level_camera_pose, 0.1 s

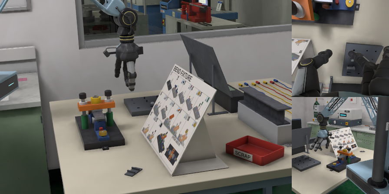R -90 481 1906, 1 100 0, -24 0 97, 50, tips 0 -38 176, 30 125 157, 0 36 178, -30 125 157. Base. Camera 642, -1 27 96, 100 4 0
R478620726501600500476500597050t500500500i500500500m500500500r500500500 B500500500

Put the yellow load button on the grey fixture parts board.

R468615715500600500476500597050i500499501
